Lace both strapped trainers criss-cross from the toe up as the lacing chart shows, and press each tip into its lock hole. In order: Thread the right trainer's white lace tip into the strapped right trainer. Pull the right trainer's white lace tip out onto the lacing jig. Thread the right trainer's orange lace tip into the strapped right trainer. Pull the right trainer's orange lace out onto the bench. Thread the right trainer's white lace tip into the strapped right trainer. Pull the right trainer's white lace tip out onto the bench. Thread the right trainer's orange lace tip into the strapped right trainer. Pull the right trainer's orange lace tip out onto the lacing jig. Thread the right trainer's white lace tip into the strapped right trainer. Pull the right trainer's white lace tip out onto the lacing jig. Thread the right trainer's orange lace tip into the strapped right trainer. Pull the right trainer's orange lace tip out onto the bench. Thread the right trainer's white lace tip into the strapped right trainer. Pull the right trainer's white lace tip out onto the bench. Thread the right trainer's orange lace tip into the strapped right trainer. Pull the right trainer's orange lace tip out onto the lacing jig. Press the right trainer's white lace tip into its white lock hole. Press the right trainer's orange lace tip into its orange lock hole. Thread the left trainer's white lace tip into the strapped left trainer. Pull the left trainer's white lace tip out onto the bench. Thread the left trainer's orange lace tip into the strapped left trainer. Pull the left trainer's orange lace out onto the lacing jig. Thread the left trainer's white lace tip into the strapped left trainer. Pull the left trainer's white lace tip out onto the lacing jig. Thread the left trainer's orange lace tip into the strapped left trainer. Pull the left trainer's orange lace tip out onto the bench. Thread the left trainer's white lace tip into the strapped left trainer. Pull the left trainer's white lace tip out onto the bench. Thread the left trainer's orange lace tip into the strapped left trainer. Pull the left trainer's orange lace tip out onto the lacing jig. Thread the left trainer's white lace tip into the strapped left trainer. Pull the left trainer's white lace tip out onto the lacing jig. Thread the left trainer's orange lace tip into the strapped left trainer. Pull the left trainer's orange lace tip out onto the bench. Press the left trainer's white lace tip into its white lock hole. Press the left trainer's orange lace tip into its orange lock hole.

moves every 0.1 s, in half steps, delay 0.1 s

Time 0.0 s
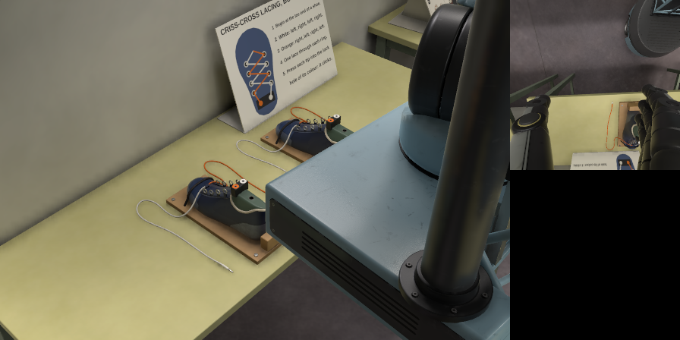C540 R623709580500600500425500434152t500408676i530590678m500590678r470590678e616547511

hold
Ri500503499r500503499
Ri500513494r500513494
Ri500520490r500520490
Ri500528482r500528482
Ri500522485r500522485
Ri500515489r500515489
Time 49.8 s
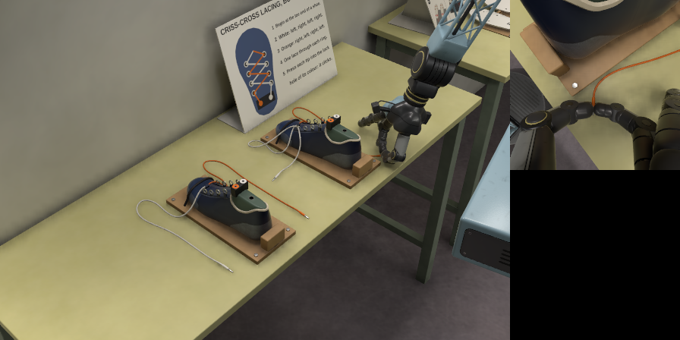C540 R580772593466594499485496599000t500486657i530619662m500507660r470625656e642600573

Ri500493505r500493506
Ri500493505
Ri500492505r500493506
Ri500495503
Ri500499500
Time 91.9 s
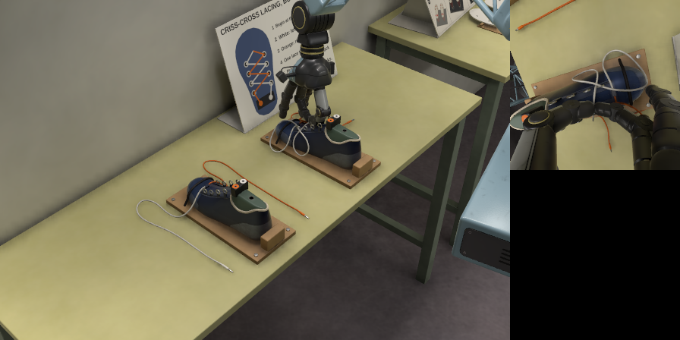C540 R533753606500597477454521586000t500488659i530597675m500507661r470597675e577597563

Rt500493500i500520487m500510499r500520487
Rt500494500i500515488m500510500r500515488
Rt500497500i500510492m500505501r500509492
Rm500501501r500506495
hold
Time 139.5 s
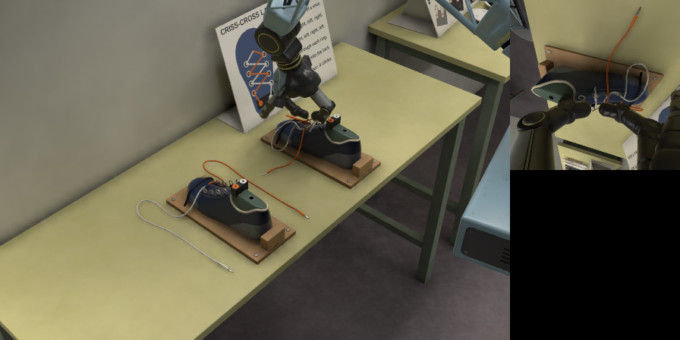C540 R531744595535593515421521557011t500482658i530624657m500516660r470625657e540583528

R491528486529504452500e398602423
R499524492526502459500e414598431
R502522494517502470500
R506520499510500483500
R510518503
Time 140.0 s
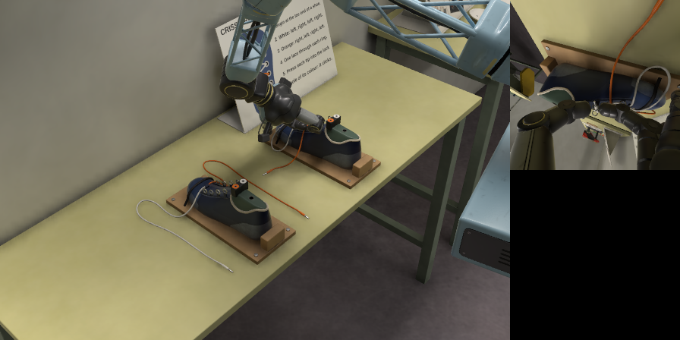C540 R530750592563572529432533565011t500482658i530624657m500516660r470625657e519605513

R508510503
hold
hold
R502500501t500502500m500497500
R503500502t500505500m500495500
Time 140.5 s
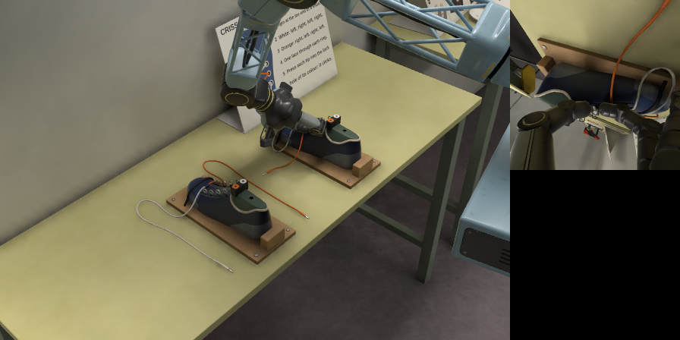C540 R532752593564571530432533565011t500482658i530624657m500516660r470625657e518609512

R503500502m500495500
Rt500504500m500498499
Rt500504500m500500499
Rt500502498i500499501m500493497r500499501
R500500497t500508494i500494505m500483490r500494505
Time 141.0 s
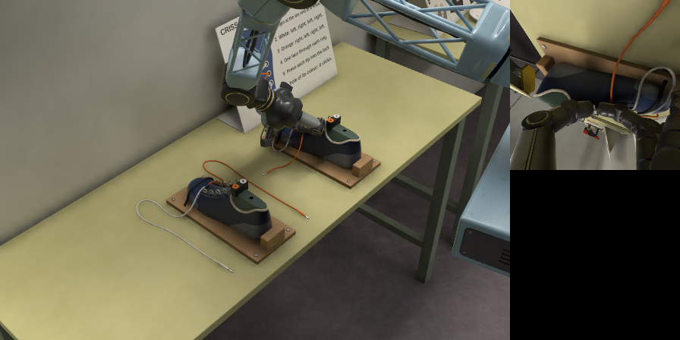C540 R532752593564571531432533565005t500486658i530624657m500514660r470625657e518608512

R496498492t500514490i500493506m500474483r500493506
R492498484t500516489i500492506m500472481r500492506
R487498478499500502500t500516489i500492506r500492506
R477498468494502511500t500515489i500492506m500476484r500492506
R472500461488502519500i500492505r500492505
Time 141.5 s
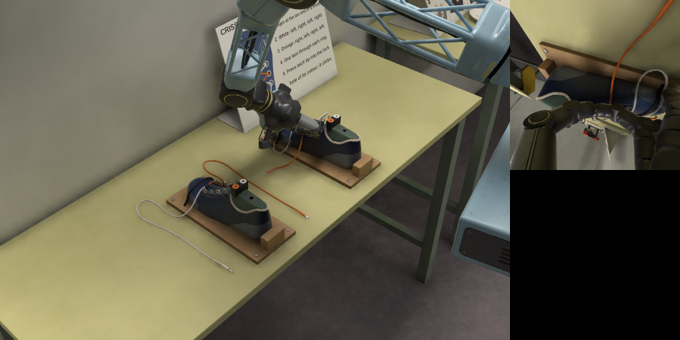C540 R530752591563572530432533565000t500489657i530615664m500508658r470615664e517608511

R470502457483502532500t500514491i500492505r500492505
R468512453478502543500i500492505m500478485r500492505
R467512450481500546500i500492505m500477485r500492505
R478508466490498530500i500492505r500492505
Ri500492504r500491504
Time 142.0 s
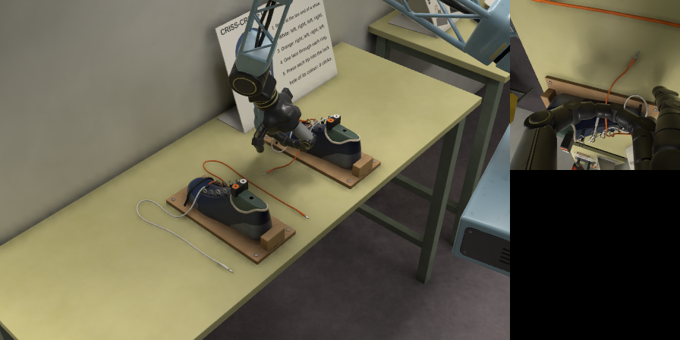C540 R521755578538591518423520561000t500490656i530603672m500506658r470603672e527593517

Ri500494503r500493503
Rt500513491i500495502m500478485r500494502
Rt500510493i500491504m500483489r500491504
Rt500506496i500491504m500488493r500491504
Rt500503497i500494502m500491495r500494502
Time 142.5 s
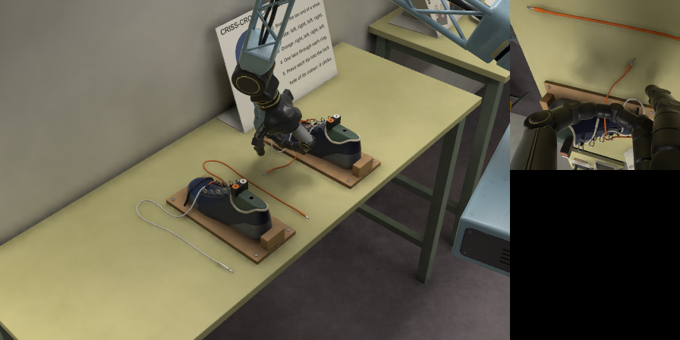C540 R521755578536592518423519561000t500490656i530593677m500506658r470591677e528591518

Rt500499498i500509496m500498497r500510496
Rt500492500i500517492m500509501r500525487
Rt500489501i500525487m500514502r500532481
Ri500518489m500513503r500518489
Rt500494501i500516489m500507502r500513490
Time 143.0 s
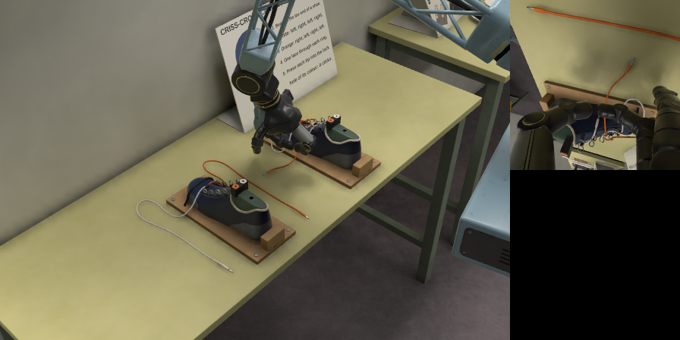C540 R521755578536592517423519561011t500482657i530609669m500515659r470613666e528591518

Rt500498501i500511491m500502501r500508494
Rt500501501i500510492
R506492509499500502500m500499500r500504497
R523470540495498506500i500505496m500498500
R540450570490496510500t500501500r500501499
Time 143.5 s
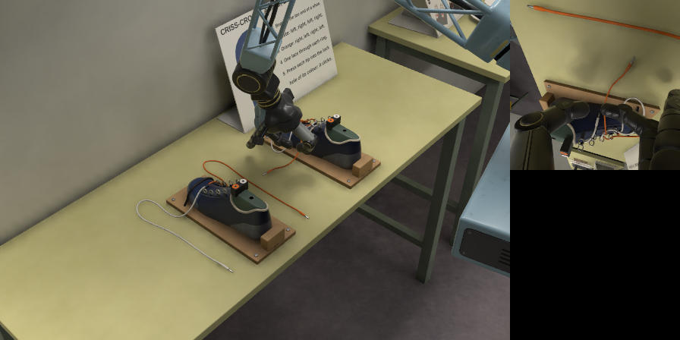C540 R521754579535592517422518560017t500479658i530623659m500519660r470624657e529591519

R548440586489496512500t500501500i500501499
R542446577489496512500t500501500m500499500
R523468542
Rt500502500m500499500
hold
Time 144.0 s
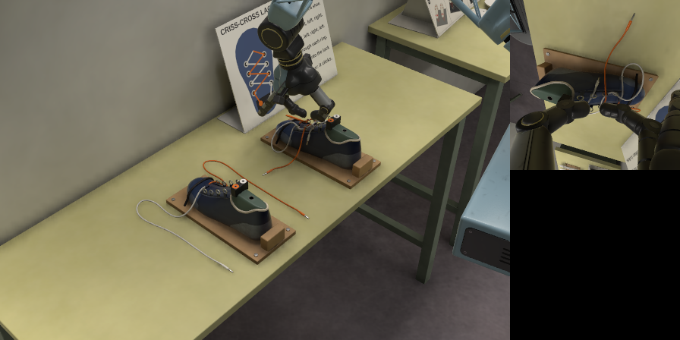C540 R530742595527596511419516556014t500480658i530625657m500517660r470625657e548580534

hold
hold
R501512496515508496500e471508476
R497524488533518492500e437520448
R492530481542520491500e412534424
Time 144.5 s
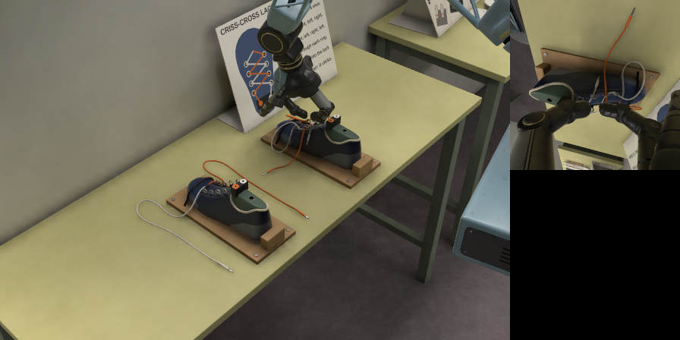C540 R530744595529594516422514561012t500482658i530625657m500517660r470625657e546581533

R492530484541520488500e404548415
R494528488540518487500e401562408
R493528490537516488500e407570408
R498524493527512490500e430562427
R503518500516506492500
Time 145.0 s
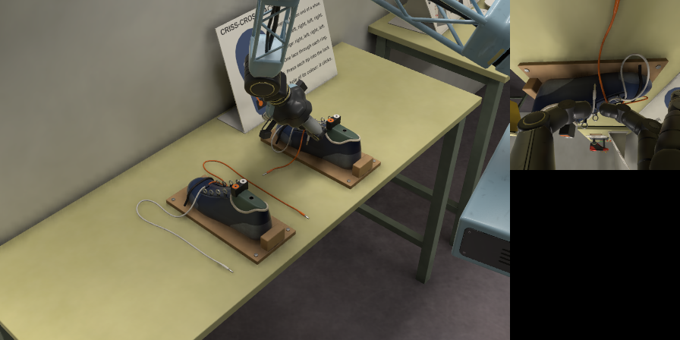C540 R529751592542582539434498575012t500482658i530625657m500517660r470625657e524593513

R508516506508502496500
R507516508
hold
R502502501
hold
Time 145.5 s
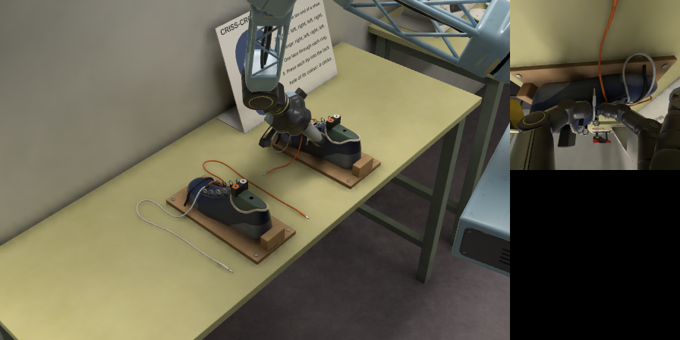C540 R530755593545579542436496576012t500482658i530625657m500517660r470625657e518601508

hold
hold
hold
Rt500499500
R497500500
hold
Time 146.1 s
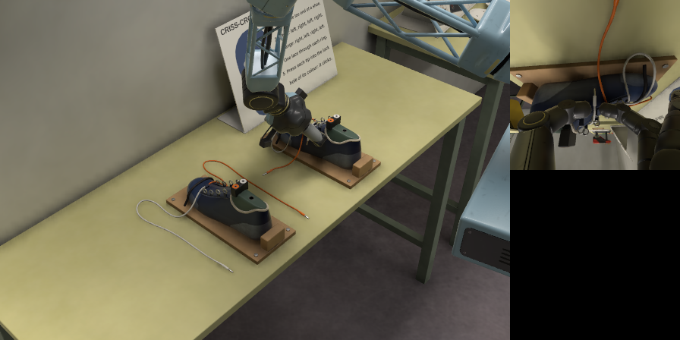C540 R530755593545579543435496576012t500482658i530625657m500517660r470625657e518601508

hold
hold
Rt500503500m500497500
Rt500505500m500495500
Rm500495500
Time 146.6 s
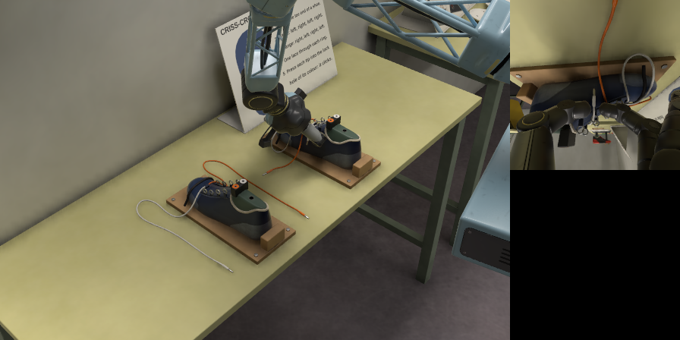C540 R530755593545579543435496576012t500481658i530625657m500516660r470625657e518601508

Rt500504500m500495500
Rt500504500m500495500
Rm500495500
Rt500504500m500495500
Rt500504500m500495500
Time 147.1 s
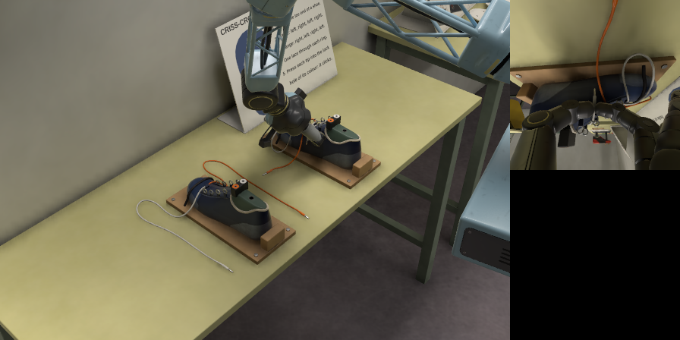C540 R530755593545579543435496576000t500487658i530625657m500509660r470625657e518601508

Rt500505496i500498502m500490494r500497503
Rt500512492i500494505m500480486r500493506
Rt500518487i500493506m500471478r500493506
Ri500492506r500492506
Ri500492506r500492506
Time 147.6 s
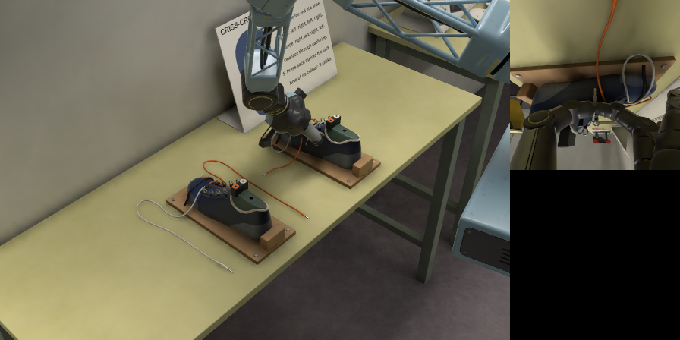C540 R530755593545579543435496576000t500488659i530620661m500509661r470620661e518601508

Rt500519487i500492506r500492506
Ri500492505r500492505
Ri500492505r500492505
R498500499i500492505r500492505
R495500496i500492505m500471477r500492505
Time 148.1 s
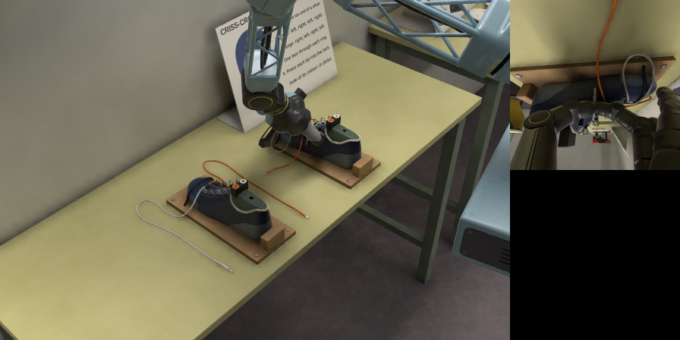C540 R530755593545579542435496576000t500488659i530608669m500509662r470608669e518601508

R492498491i500492505r500492505
R488496486
R484494478495498504500
R480492470485496514500
R477494460476494525500
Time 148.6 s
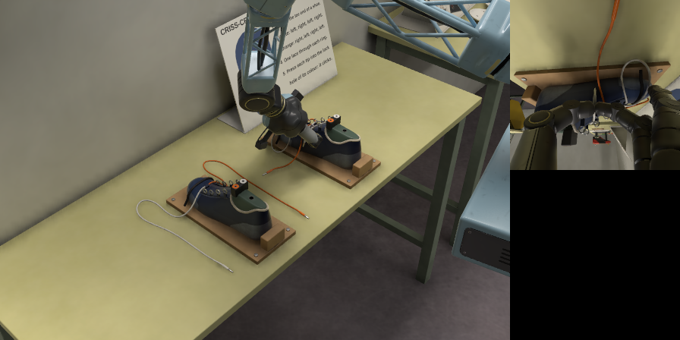C540 R527754590544579542435496576000t500488659i530599675m500509662r470598675e518599506

R476500449472490534500
R470508443471484536500
R467514438476482532500
R465522436480480530500
R465526434483480530500
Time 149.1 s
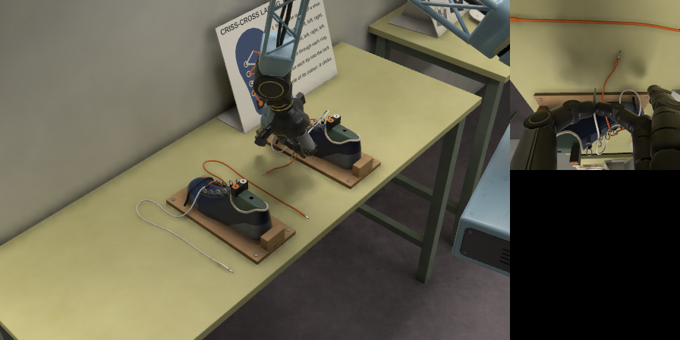C540 R520755577518595527428495569000t500488659i530598675m500509662r470598676e531584518

R466528435482480527500
R467528438481480526500
R473528450482482524500
R488524473486486519500
R504524498490492513500
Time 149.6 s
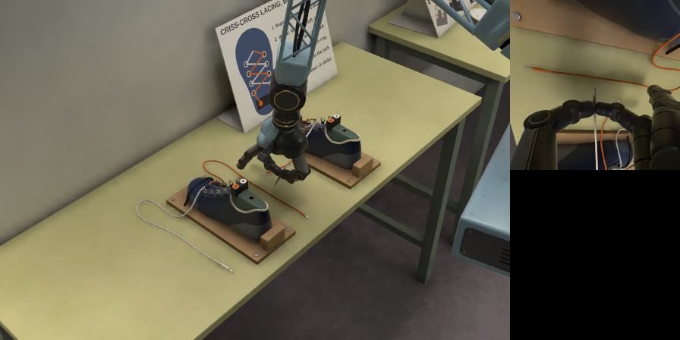C540 R510762560493599513419487557000t500488659i530598675m500509662r470598676e540583528

R516522522
R525522536
R527520540
R525522534499500502500
R515524524
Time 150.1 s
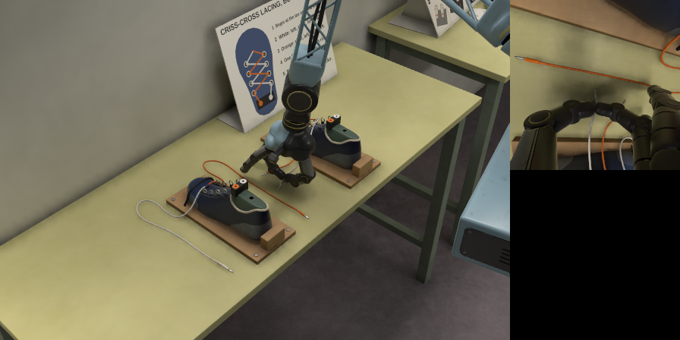C540 R514768565487599509417485554000t500488659i530598675m500509662r470598676e548589540

R508520513
R505512504
hold
hold
Rt500516489i500501499m500476483r500500499
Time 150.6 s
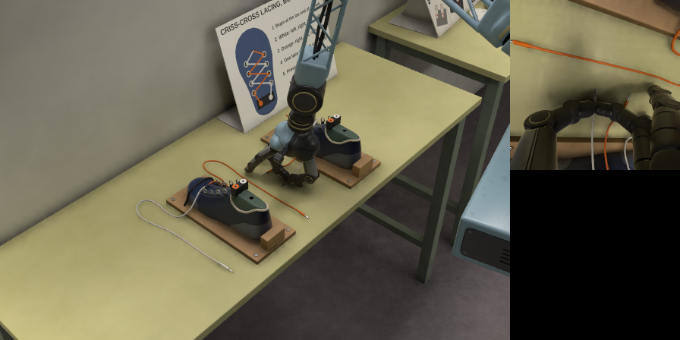C540 R516771569486599509417484554000t500488659i530598675m500509661r470598676e551592544

Rt500506496i500500499m500490494r500500499
R502506501t500499500i500500501m500499500r500501500
Ri500500501m500501500r500501500
Rt500499500i500499501
Rt500498501m500502500
Rt500496501i500498500m500503500
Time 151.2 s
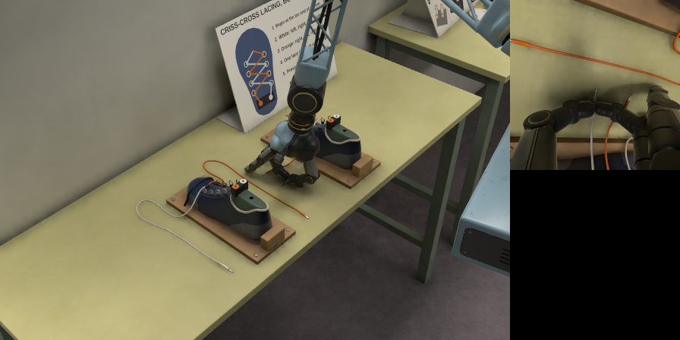C540 R516772569487599509418484554000t500488659i530598676m500509662r470598675e551592544

Rt500492501i500507496m500506500r500507496
Rt500489500i500522486m500507499r500515491
Rt500489500i500529480m500505499r500516490
Rt500491500i500527480r500515490
Ri500517487r500512490
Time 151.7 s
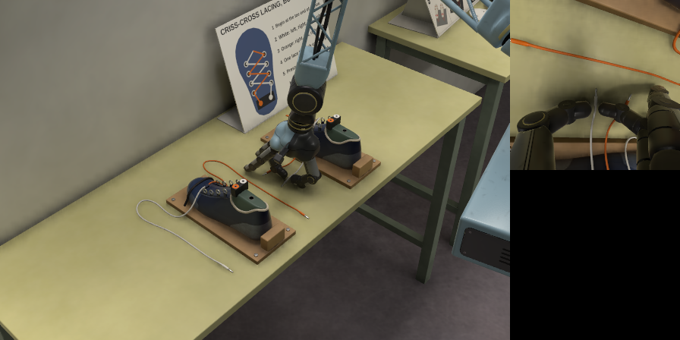C540 R516772569487599509418484554012t500481657i530607671m500516661r470610668e551592544

Ri500508493r500510492
Rt500497502i500503497
R500500500t500498502i500504496
R488486509498510496500t500499502r500503497
R474472521493522492500t500500502
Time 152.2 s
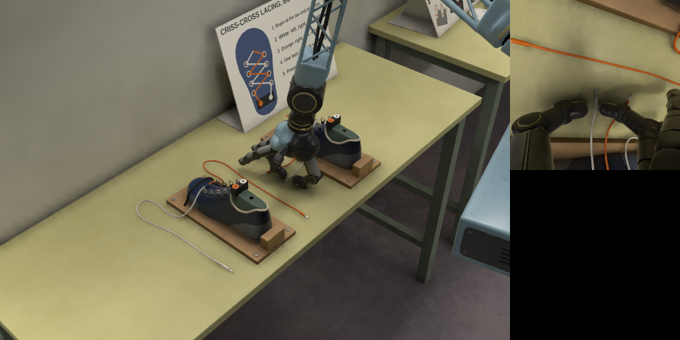C540 R516772569487599509417484554017t500477657i530621660m500517661r470623659e551592545

R452464537488540489500t500503501
R440466547485552484500t500505500r500503497e529522532
R452476534487540488500e518522523
R481490516r500505496
hold
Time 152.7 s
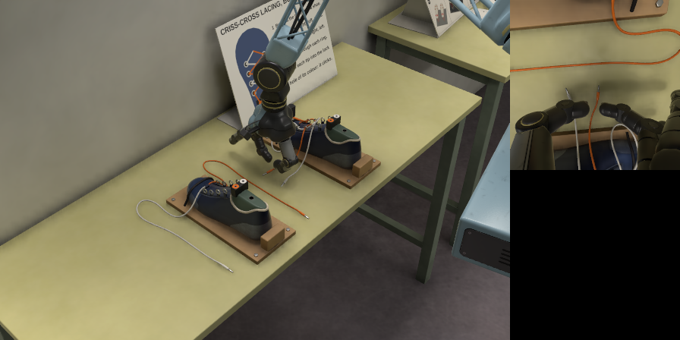C540 R506765578499600502438498579014t500480658i530624657m500517661r470621660e557594550

Rr500503497
R499502502
R499516502
R499532504
R499538504
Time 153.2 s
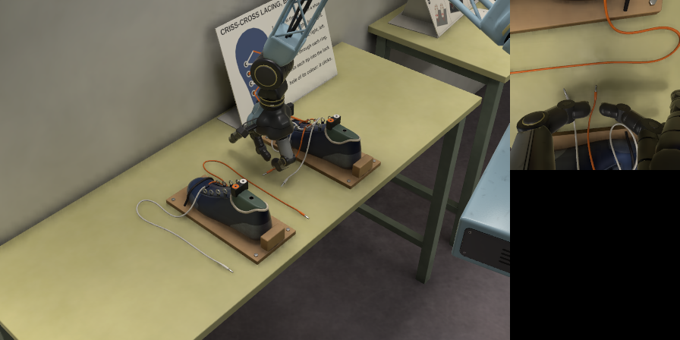C540 R506765578499600501439498579013t500481658i530624657m500517661r470625656e556595550

R501530506
R502522501502500501500
R500516500
R500510500
R500508500
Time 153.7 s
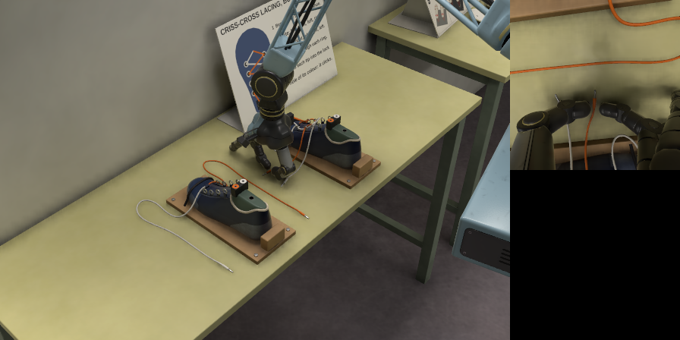C540 R506772579499600501439498579012t500481658i530624657m500517660r470625656e555601552

hold
hold
hold
Rm500499500
Rt500503501m500496500
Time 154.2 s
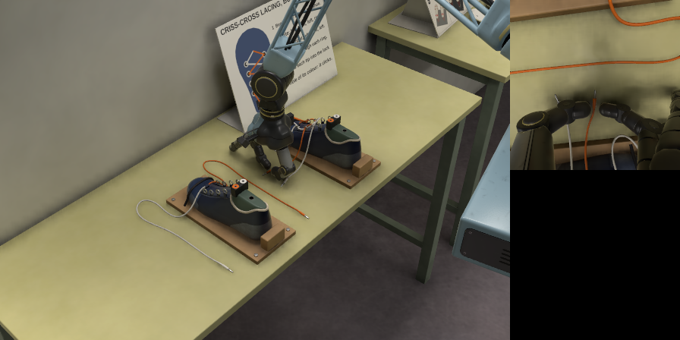C540 R506772579499600502439498579012t500481657i530624657m500517660r470625656e554601552

Rt500504501m500495500
hold
Rt500503501m500496501
Rt500503501m500496501
Rm500496501
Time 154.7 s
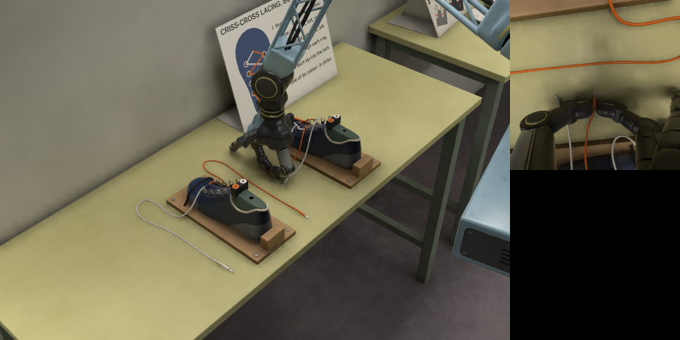C540 R506773579499600502439498579003t500485657i530624657m500512659r470625656e554602552

Rt500503501m500496501
Rt500498501m500500501
Rt500501499i500498502m500496498r500498502
Ri500496504r500495504
Rt500502499i500495505m500495498r500494505
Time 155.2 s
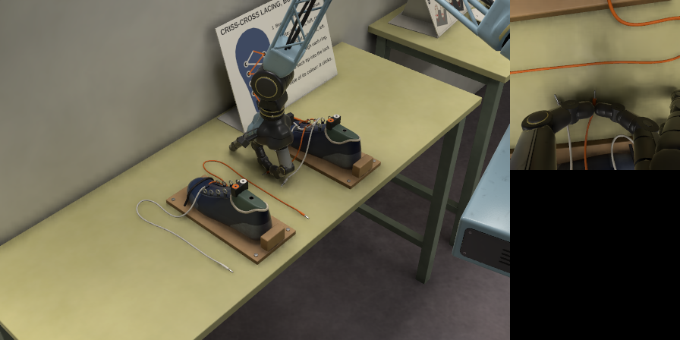C540 R506772579498600502439498579000t500487657i530624657m500509660r470625657e554601552

Ri500495504r500495504
Rt500503499i500498501m500495498r500496503
Ri500499500m500494497r500496503
R495494494500496500500t500504499i500501499r500496503
R487478490500494500500i500501499m500493497r500496503
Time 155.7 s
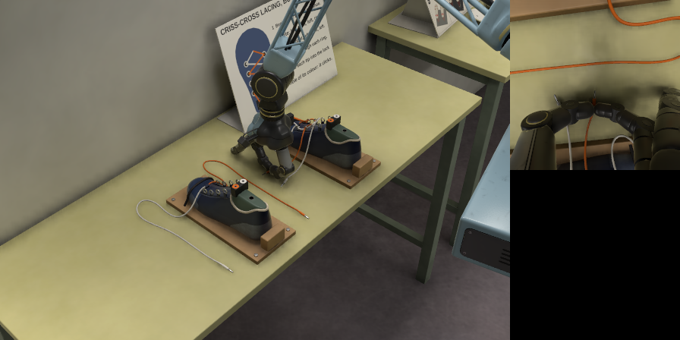C540 R506773579498600502439497579000t500487657i530618663m500508659r470618662e554601551

R473462482503488500500t500505498m500492496r500496503
R462452477504484501500
R451450468504480501500t500506497i500503498m500490495r500497502
R444446468504478501500
R441446466503476502500t500507496i500502498m500489493r500497502
